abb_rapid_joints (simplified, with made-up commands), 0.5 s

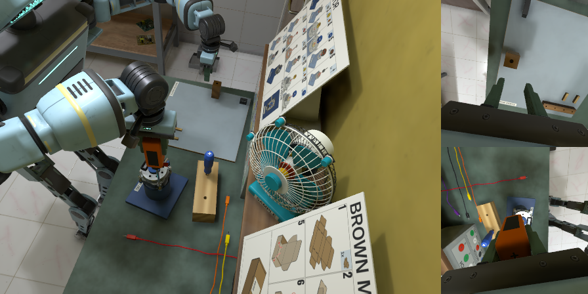R joints 144 29 -107 92 -62 90 -44, 490 -138 314, 0 0 -100, -97 -23 0, 42. L joints 105 67 -85 105 88 -90 44, 467 377 132, 0 0 -100, 9 -100 0, 40. Torso joints 454. Base. Camera 728 -528 943, -11 58 -81, 95 30 9
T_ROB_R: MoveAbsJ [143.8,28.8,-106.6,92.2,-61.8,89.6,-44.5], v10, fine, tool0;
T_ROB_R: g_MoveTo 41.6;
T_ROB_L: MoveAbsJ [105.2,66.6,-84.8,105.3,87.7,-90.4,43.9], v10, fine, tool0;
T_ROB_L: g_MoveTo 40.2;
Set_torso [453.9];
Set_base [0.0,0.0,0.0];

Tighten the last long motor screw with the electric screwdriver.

T_ROB_R: MoveAbsJ [142.5,29.1,-107.0,93.1,-62.9,88.4,-44.1], v30, fine, tool0;
T_ROB_R: g_MoveTo 29.1;
T_ROB_L: MoveAbsJ [105.1,66.4,-84.9,105.0,87.6,-90.5,43.8], v10, fine, tool0;
